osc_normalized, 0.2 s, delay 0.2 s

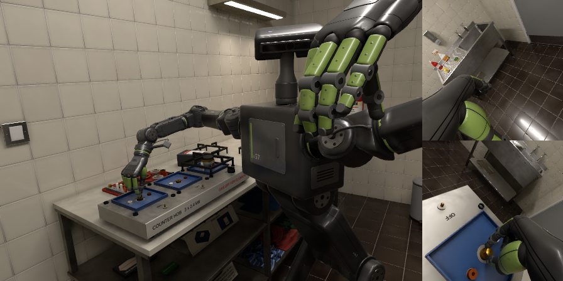R 407 -360 957, 1 0 -100, 77 64 1, 1, tips 8 35 124, 22 57 126, 6 45 72, -10 41 63, -21 40 57. L 325 427 1301, 0 0 -100, -100 0 0, 96, tips 15 12 123, 21 -106 124, 4 -106 125, -13 -107 122, -28 -104 102. Base. Camera 598 635 1350, -44 -87 -21, -88 46 -6

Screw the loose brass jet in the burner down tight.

[0.000, 0.000, 0.000, 0.000, 0.000, 0.000, 1.00, 0.000, 0.000, 0.000, 0.000, 0.000, 0.000, 0.000, 0.000, 0.000, 0.000, 0.000, 0.000, 0.000, 0.000, 0.000, 0.000, 0.000, 0.000, 0.000, 0.000, 0.000, -1.00, 0.000, 0.000, 0.000, 0.000, 0.000, 0.000, 0.000, 0.000, 0.000, 0.000, 0.000, 0.000, 0.000, 0.000, 0.000, 0.000, 0.000, 0.000]
